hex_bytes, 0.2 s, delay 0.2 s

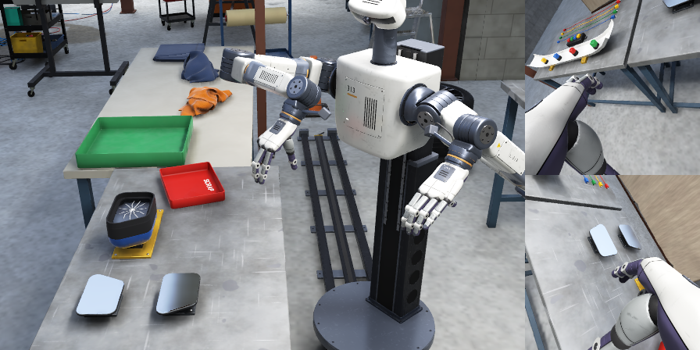R 26 725 1435, 0 100 0, -79 0 -62, 96, tips 15 -12 123, 23 106 124, 6 106 125, -10 40 66, -22 39 60. L 367 725 1181, 0 100 0, 79 0 62, 96, tips 15 36 107, 21 -129 107, 4 -131 109, -13 -131 105, -31 -125 84. Base. Camera 975, -1 45 89, 100 2 0

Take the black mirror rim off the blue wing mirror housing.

80080080080080080000080080080080080080080080080080080080080080080081B79F86C7FC8987DA000800800800800800800800800800800800800800800800800800800
